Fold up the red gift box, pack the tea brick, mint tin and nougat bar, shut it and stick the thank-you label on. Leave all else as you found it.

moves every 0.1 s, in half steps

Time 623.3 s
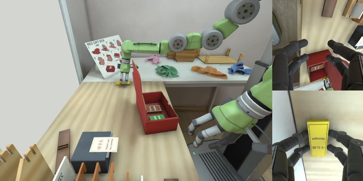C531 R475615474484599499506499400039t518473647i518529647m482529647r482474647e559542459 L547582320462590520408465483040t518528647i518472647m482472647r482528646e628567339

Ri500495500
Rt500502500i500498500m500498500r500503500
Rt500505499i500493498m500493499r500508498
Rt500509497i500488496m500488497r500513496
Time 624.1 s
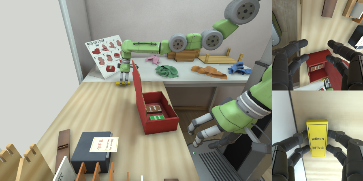C531 R475614474485599499506500400034t518475646i518526646m482526646r482476646e560542459 L547582320462590520408465483040t518528647i518472647m482472647r482528646e628567339

R516438491500498500500
R530422479500496500500i500491498r500509498
R542416469500496500500t500507498i500490497m500490497r500510497
R560428456500494500500t500508498i500488497m500489497r500512497
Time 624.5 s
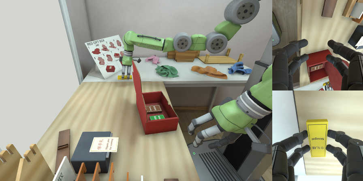C531 R480599470484599499507500400035t518475646i518526646m482526646r482475646e566541456 L547582320462590520408465483040t518528647i518472647m482472647r482528646e628567339

R574444446500492500500t500509498m500488497r500513496
R586464438500490498500
R589476432500490498500
R589484428498492498500i500487497
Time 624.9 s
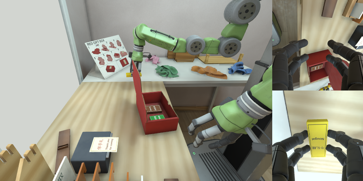C531 R497590458483599499514501401034t518475646i518526646m482526646r482476646e583544449 L547582320462590520408465483040t518528647i518472647m482472647r482528646e628567339

R586486423498492498500
R576488414
R563490403498496498500
R550494397
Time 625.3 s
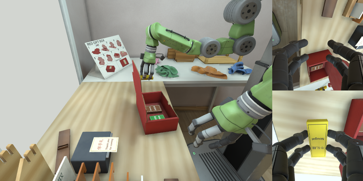C531 R514587439483599498518501402034t518475646i518526646m482526646r482476646e598546443 L547582320462590520408465483040t518528647i518472647m482472647r482528646e628567339

R543498392
R535500388498502498500
R529502387
R523502388498504500500
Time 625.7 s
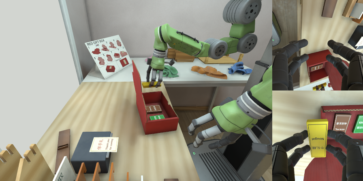C531 R521587416484599498517501401034t518475646i518526646m482526646r482476646e603546438 L547582320462590520408465483040t518528647i518472647m482472647r482528646e628567339

R522502396
R518502420498502500500
R511500447
R506500475t500507498i500490497m500490498r500510497
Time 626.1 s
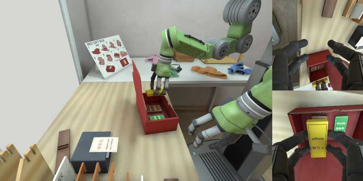C531 R524588399484599498515501401034t518475646i518526646m482526646r482476646e602545432 L547582320462590520408465483040t518528647i518472647m482472647r482528646e628567339

R503498494t500505498i500492498m500493498r500508498
hold
Rm500492498
hold
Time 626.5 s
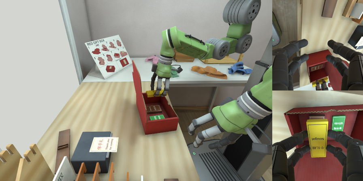C531 R525588397484599498515500401035t518475646i518526646m482526646r482476646e602545432 L547582320462590520408465483040t518528647i518472647m482472647r482528646e628567339

hold
hold
R502498502
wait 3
R498510502
R490522500
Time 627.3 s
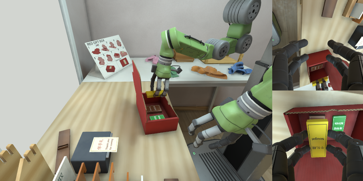C531 R524590397484599497515500401035t518475646i518526646m482526646r482475646e601545432 L547582320462590520408465483040t518528647i518472647m482472647r482528646e628567339

R486540500
R484554497
R490564498
R494564501t500507498i500489497m500490497r500510497
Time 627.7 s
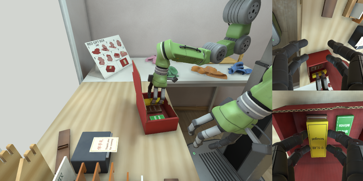C531 R521602397485599498515500401035t518475646i518526646m482526646r482475646e599550431 L547582320462590520408465483040t518528647i518472647m482472647r482528646e628567339

R500554502t500508498i500488497m500488497r500511497
R502540502i500487497r500512497
R502524500
R502512500t500505499i500492498m500492499r500508498
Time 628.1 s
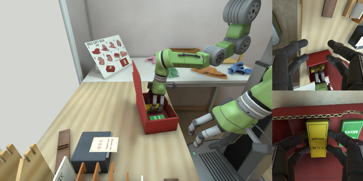C531 R521610397484599497515500401034t518475646i518526646m482526646r482475646e600554432 L547582320462590520408465483040t518528647i518472647m482472647r482528646e628567339

hold
Re494524497
Rt500507498i500491498m500491498r500510498e494524497
Ri500490497m500490497r500510497
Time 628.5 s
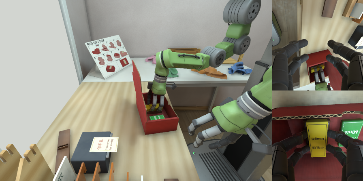C531 R521610397484599497515500401035t518475646i518526646m482526646r482475646e600555432 L547582320462590520408465483040t518528647i518472647m482472647r482528646e628567339

Rt500506498i500492498m500492498r500508498
Rt500502499i500497499m500497499r500503499
Rt500499500i500501500m500501500r500499500
Rt500499500i500502500m500502500r500499500
Rt500498500i500502500m500502500r500498500
Rt500498500i500503500m500503500r500498500
Rt500496500i500505501m500504500r500495500
Ri500506501
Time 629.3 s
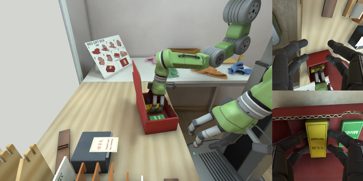C531 R521610397484599497515500401041t518471646i518528646m482530646r482471647e600555432 L547582320462590520408465483040t518528647i518472647m482472647r482528646e628567339

Ri500506501
Rt500499500i500502500
hold
R502494502i500499500
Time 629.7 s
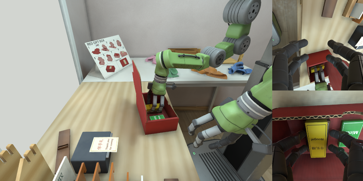C531 R521610397484599497515500401048t518468646i518533647m482532646r482468647e600555432 L547582320462590520408465483040t518528647i518472647m482472647r482528646e628567339

R502484502
R504464503
R508444501
R513426506502496500500
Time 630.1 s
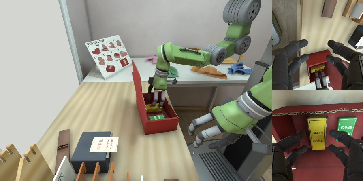C531 R521603397484599497515500401047t518468646i518532647m482532646r482468647e600553432 L547582320462590520408465483040t518528647i518472647m482472647r482528646e628567339

R517418517502490498500
R509424540504474499500
R501438563506454499500 L497498504502500500500
R490454583510434502500 L485494507511502496500
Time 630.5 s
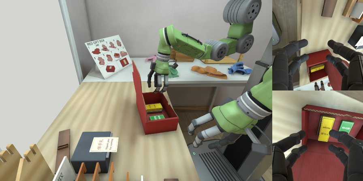C531 R523586407484599497540504408047t518468646i518532647m482532646r482468647e602547434 L547582320463590522408466482040t518528647i518472647m482472647r482528646e628567338

R481468598510422502500 L467492513521506494500
R477478598508414499500 L448488519534508490500
R474480591504410499500 L433484523543510485500
R469480584498408500500 L425482522547508484500
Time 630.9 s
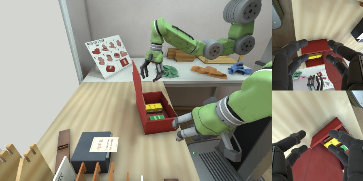C531 R518582425487599493583507444047t518468646i518532647m482532646r482468647e598547440 L537580324472586543404478481040t518528647i518472647m482472647r482528646e616558331

R468484580494408499500 L422482519549506484500
R463484571490414498500 L418484516548504482500
R458484558488424498500 L417484510546502480500
R446484531489446494500e419448525 L426486508540500480500
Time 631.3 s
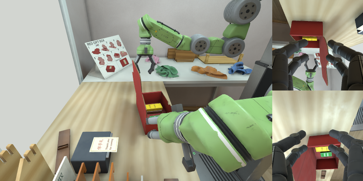C531 R508578441499598479600503509047t518468646i518532647m482532646r482468647e585542447 L517576329487565575402502481040t518528647i518472647m482472647r482528646e595545320

R436484507490470488500e408436515 L440488504531498485500e425458463
R429482488491488484500 L465490502520498491500e453474478
R431484478493498483500 L486496502509498495500
R447482481496502487500
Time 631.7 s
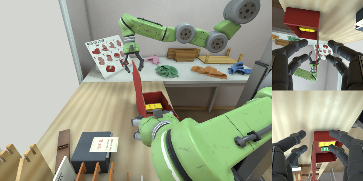C531 R494575438514595472598491519047t518468646i518532647m482532646r482468647e564528449 L510575329491556583402511482040t518528647i518472647m482472647r482528646e584537315

R468488486497502493500
R485494491498502498500 L506496501500500502500
hold
hold
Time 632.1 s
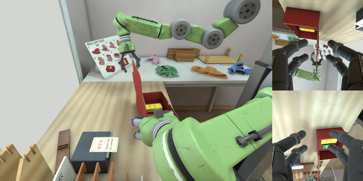C531 R490574437517594471598489519047t518468646i518532647m482532646r482468647e557523449 L510574330491556583402511482040t518528647i518472647m482472647r482528646e585538315

hold
hold
hold
L502498502
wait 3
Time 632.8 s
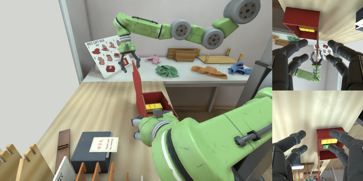C531 R490574437516594471598489518047t518468646i518532647m482532646r482468647e557523449 L510575330491556583402511482040t518528647i518472647m482472647r482528646e584538315

R506498489500502500500t500505500i500495500m500495500r500505500 L502502511t500498500i500502500m500502500r500499500
R510500477502504500500 L498508522502502498500t500494498i500507498m500507498r500493498
R513500462502504500500i500495500r500505500 L496512538502504498500t500497500i500502500m500502500r500498500
R515500448500504500500t500501500 L492512549500504500500t500497499i500504499m500504499r500497499
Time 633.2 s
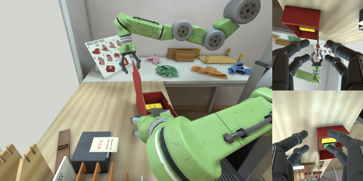C531 R491574432515595472598489516038t518473646i518527647m482528646r482472647e559524447 L509576334492555583402512483032t518524646i518476646m482476646r482524646e583539317

R514498440t500505499i500493498m500493498r500507498 L492508558t500501501i500499501m500499501r500501501
R514498444t500501500i500499500m500499500r500502500 L494502556
R512498455t500504499i500494499m500494499r500506499 L496500544500500500500
R509498469t500499501i500502501m500501501r500498501 L499498528
